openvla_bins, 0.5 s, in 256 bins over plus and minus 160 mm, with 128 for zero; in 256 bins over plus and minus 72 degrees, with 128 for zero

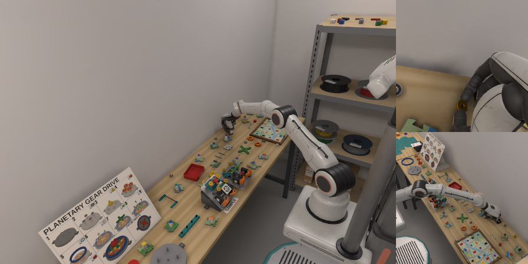R 216 6 1834, 8 84 53, -38 -47 80, 6, tips 25 46 154, 25 85 155, 9 62 96, -14 57 87, -30 57 78. Base. Camera 1004, -8 -84 -54

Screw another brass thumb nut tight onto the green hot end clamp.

136 84 91 128 128 128 0 128 129 128 128 128 128 128 128 124 127 129 125 127 129 125 128 128 128
